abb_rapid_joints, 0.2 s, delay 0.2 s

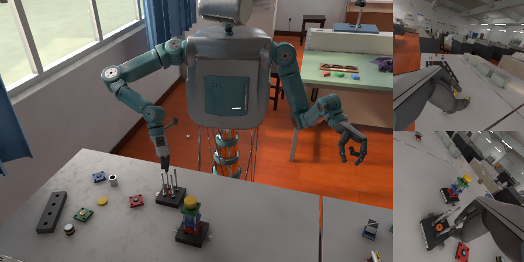R joints 68 61 -88 118 40 -51 51, 449 -219 950, -1 0 -100, 93 37 -1, 5, tips 16 33 124, 15 62 126, 7 43 74. L joints 15 20 20 122 3 -79 79, 513 447 1098, 76 -20 -62, -26 -97 0, 11, tips 15 -28 124, 15 -66 125, 6 -44 74. Torso joints 393. Base. Camera 1396 92 1770, -82 -15 -55, -16 99 -4
T_ROB_R: MoveAbsJ [67.7,60.7,-88.4,117.9,40.2,-50.6,50.9], vmax, fine, tool0;
T_ROB_R: g_MoveTo 4.9;
T_ROB_R: Set_thumb [15.6,32.7,124.0];
T_ROB_R: Set_index [15.5,62.0,125.7];
T_ROB_R: Set_middle [6.7,43.2,74.1];
T_ROB_L: MoveAbsJ [14.5,19.5,19.5,122.0,2.7,-78.8,79.2], vmax, fine, tool0;
T_ROB_L: g_MoveTo 11.5;
T_ROB_L: Set_thumb [15.4,-28.4,123.8];
T_ROB_L: Set_index [14.8,-66.2,125.0];
T_ROB_L: Set_middle [6.2,-43.6,73.8];
Set_torso [392.8];
Set_base [0.0,0.0,0.0];

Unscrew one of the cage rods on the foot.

T_ROB_R: MoveAbsJ [61.1,46.4,-81.5,119.0,26.1,-93.3,99.1], vmax, fine, tool0;
T_ROB_R: g_MoveTo 3.5;
T_ROB_R: Set_thumb [15.6,34.6,124.1];
T_ROB_R: Set_index [16.0,58.0,125.7];
T_ROB_R: Set_middle [6.6,43.3,73.8];
T_ROB_L: MoveAbsJ [14.6,19.5,19.5,122.0,2.7,-78.9,79.2], vmax, fine, tool0;
T_ROB_L: g_MoveTo 11.9;
T_ROB_L: Set_thumb [15.2,-28.3,123.8];
T_ROB_L: Set_index [14.6,-65.8,124.9];
T_ROB_L: Set_middle [6.6,-43.7,73.6];
Set_base [0.1,-0.1,0.0];
